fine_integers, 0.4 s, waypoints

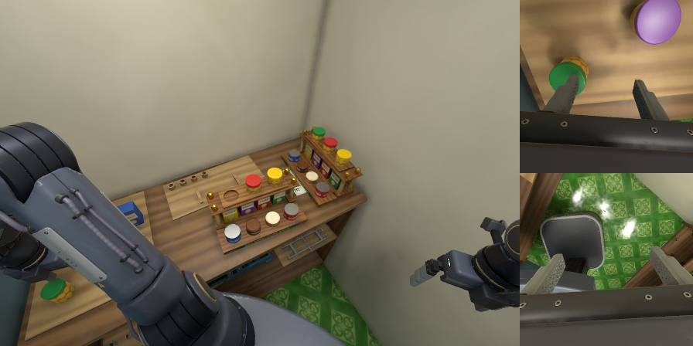R 309 -288 233, 0 0 -100, 0 -100 0, 110. L 19 612 104, 3 2 -100, 63 -78 0, 70. Base. Head 23 46. Camera 45 32 727, 63 27 -73, 39 -92 0
30937,-28761,23277,-31412,-3,27,11000,1901,61189,10419,-29554,-10445,-484,6995,0,0,0,3971,8110

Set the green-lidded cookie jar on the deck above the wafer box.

30924,-28707,23311,-31416,-1,37,11000,-2720,64897,8963,-29532,-10737,-65,6994,-2,3,1,3969,8110
